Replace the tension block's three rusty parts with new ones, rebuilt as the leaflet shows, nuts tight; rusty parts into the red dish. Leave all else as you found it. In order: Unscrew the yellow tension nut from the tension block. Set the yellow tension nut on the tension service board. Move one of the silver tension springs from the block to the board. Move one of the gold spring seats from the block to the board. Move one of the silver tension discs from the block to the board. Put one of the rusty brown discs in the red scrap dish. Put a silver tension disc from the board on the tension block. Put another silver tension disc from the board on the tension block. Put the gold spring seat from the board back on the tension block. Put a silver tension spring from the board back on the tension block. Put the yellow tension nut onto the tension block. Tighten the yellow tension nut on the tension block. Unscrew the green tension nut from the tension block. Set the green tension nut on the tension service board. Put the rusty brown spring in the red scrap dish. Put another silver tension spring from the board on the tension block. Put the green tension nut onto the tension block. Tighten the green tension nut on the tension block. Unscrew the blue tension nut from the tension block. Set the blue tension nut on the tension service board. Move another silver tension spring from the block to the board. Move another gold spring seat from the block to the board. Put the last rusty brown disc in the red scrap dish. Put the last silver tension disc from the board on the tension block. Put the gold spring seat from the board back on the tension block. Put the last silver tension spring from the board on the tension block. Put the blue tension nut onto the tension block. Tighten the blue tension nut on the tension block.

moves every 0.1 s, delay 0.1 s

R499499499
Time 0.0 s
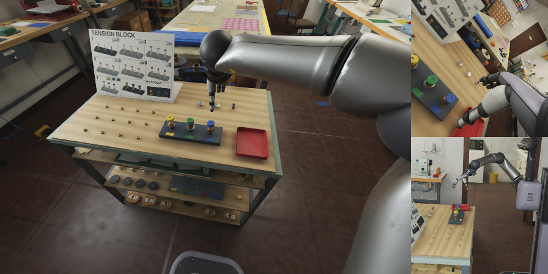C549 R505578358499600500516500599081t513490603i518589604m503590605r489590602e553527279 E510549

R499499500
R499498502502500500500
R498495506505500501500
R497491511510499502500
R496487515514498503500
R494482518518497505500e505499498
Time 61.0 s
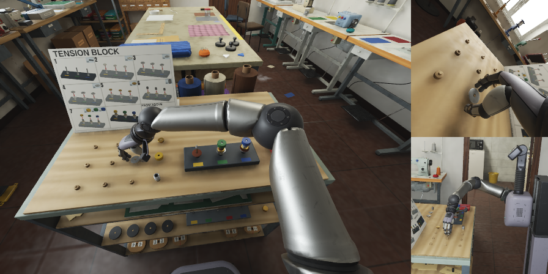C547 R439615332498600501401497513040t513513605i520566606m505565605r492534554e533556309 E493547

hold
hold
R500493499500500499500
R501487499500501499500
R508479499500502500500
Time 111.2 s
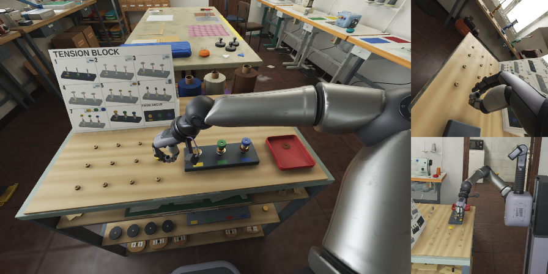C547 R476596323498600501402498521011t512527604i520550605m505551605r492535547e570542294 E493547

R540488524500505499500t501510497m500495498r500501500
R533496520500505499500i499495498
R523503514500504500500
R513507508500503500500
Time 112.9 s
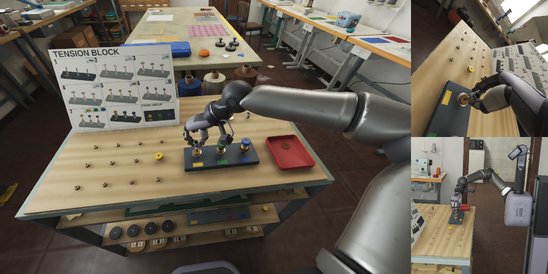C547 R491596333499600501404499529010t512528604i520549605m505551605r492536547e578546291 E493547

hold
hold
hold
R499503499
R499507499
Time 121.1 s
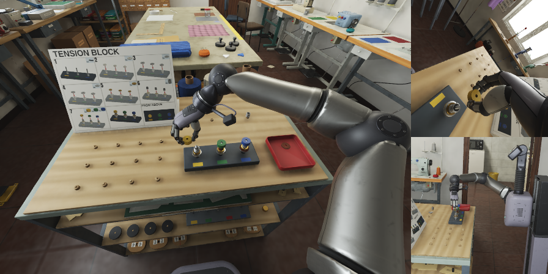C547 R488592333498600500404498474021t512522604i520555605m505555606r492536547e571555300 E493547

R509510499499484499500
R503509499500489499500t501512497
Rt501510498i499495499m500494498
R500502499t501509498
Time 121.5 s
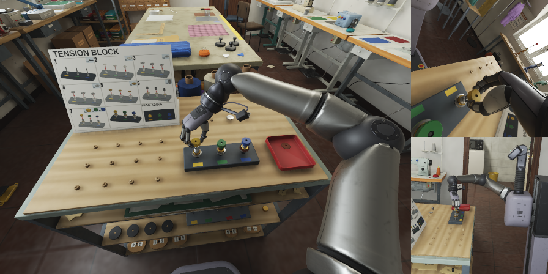C547 R491595333498600499410498457021t513522604i521555605m505555606r492536547e570557302 E493547

Ri499496499m500495498
Rt501508498
Rt501507499m500496499
Ri499497499r500500501
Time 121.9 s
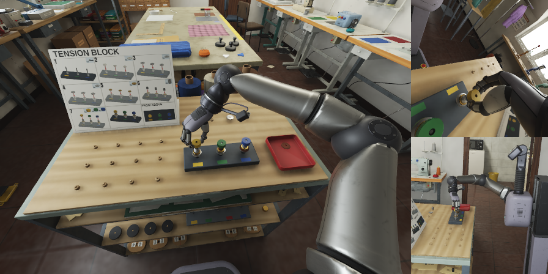C547 R492595333498600500410498456021t513521604i520555606m505555606r492536547e570557302 E493547

R498500499
hold
R498501499
R498502499t500506498m500497498r500499501
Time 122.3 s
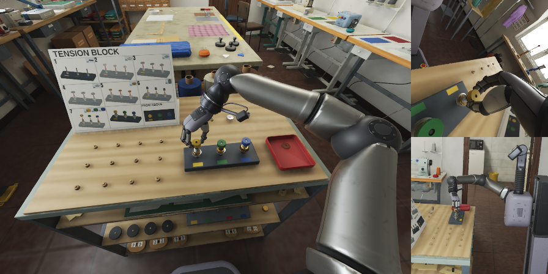C547 R491595333498600500410498456022t513521605i520555605m505555606r492536548e570558302 E493547

R499503499
R499503499t500506499m500497499r500499501
R499503499t500509498i500496499m500496499
Rt501514497i499494498m500494498
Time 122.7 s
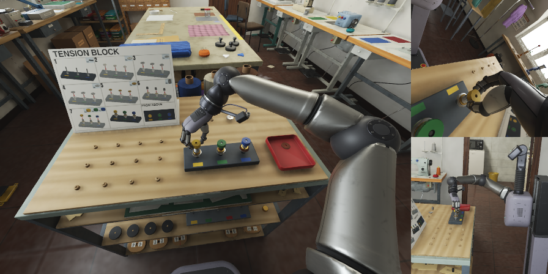C547 R491596333499600500410498456022t513521604i520555605m505555605r492535549e570558302 E493547

Rt501515496i499493498m500493497r500501499
Rm500492497
hold
Rr500500499
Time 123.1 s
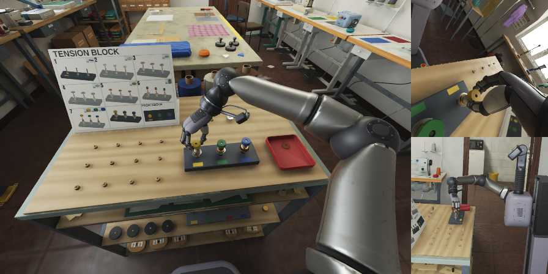C547 R491597333499600500410499456021t513522604i520555605m506555605r492536548e570558302 E493547

Rm499493498
R499501500
R499504500500503498500
R499504499501522498500
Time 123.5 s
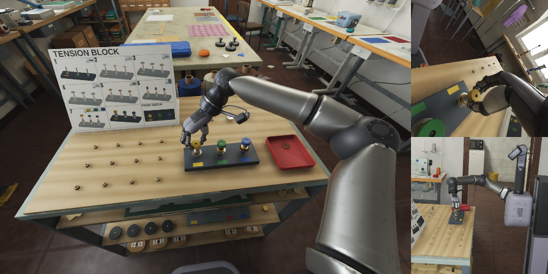C547 R491597333499600500410499457020t513522604i520555605m505555606r492536547e570558302 E493547

R499502499501543499500t501512497e524487480
R499500499501559500500i499494498m500495498
R499500499500565501500e520471471
R498500499500566501500t501511497e504452468
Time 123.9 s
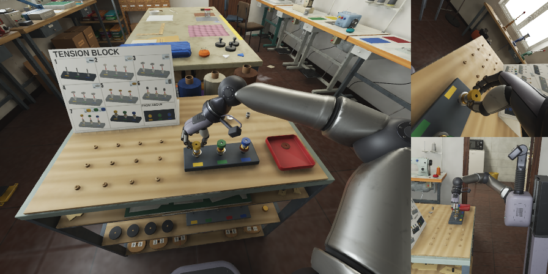C547 R491598334501600501401501514020t513522604i520555605m504554605r492536547e577551295 E493547

R498500499500562502500t501509498i499496499m500496499e482432463
R499499499500545502500t500504500i500499500m500498500
R500499499500525501500t501500500i500501500m500501500
Rt502499500i500503500m500502500
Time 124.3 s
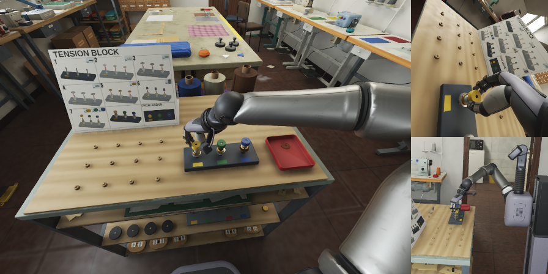C547 R491598334500600500425500566022t511520605i521555605m504555606r492536547e573534285 E493547

R501500500500503500500t502498500i500504500m500503500
R500500500t502496500i500505500m500504500
Rt501493500i500508501m500509500r500499503
Rt500495500m501507500r500498505
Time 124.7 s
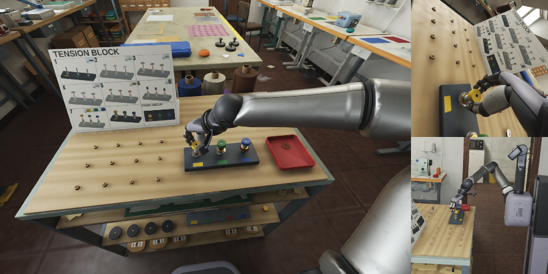C547 R491598333500600500426499568034t513515605i521562605m504562606r492535548e572533284 E493547

Rr500498506
Ri499501500r500499505
Rr500500504
hold
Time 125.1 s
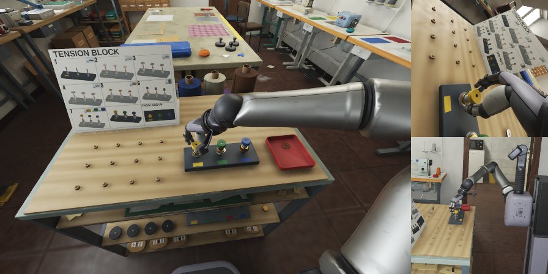C547 R491598333500600500426500568039t513513605i520564606m505565606r492534554e572533284 E493547

hold
R488499499t500501500
R478498500
R472498505
R475499511
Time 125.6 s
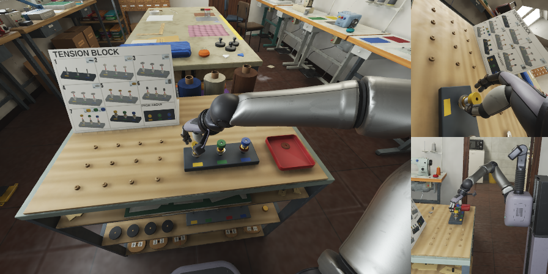C547 R487598334500600500426500568039t513513605i520564606m505565606r492534555e567531286 E493547

R485499519
R496499524t499505500
R509499521t497505499
R520501514t494504499
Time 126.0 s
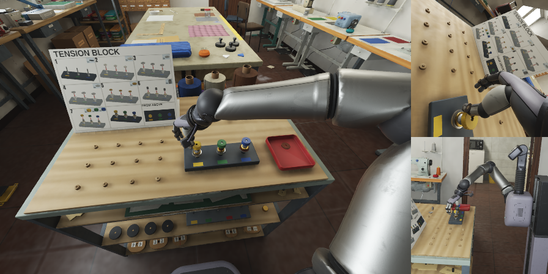C547 R483597339500600500426500568038t518514605i520564606m505565606r492534555e564532290 E493547

R525501501t493500499
R523501489t493496500
R514501480500500499500t496493501
R502500475t499491501
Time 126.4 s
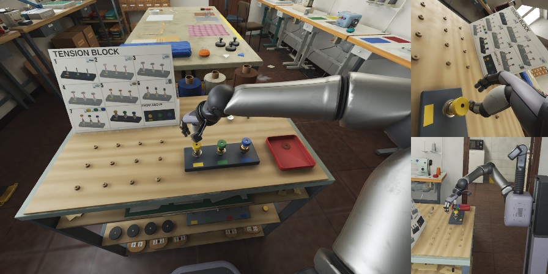C547 R489597340499600500426499568031t509521603i520564606m505565606r492534555e569533286 E493547

R490500478t502491501
R481500484t505493501
R477500496t508497501
R478500507t508502501
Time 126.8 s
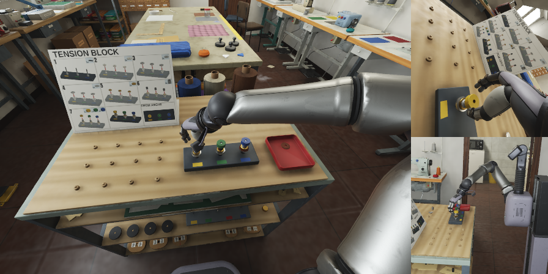C547 R486598334500600500426500568046t508506604i520564606m505565606r492534555e566530286 E493547

R485500518t507506501
R496500524t504508500e496511514
R509500521t500510500
R520501514t495509500
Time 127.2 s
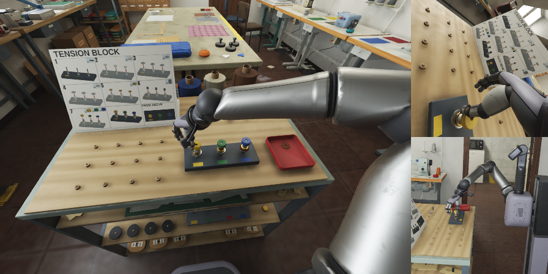C547 R483598339500600500426500568041t520511605i520564606m505565606r492534555e563532290 E493547

R525501502
R523502489t492499500
R514501480t493493500
R503501474t496488501
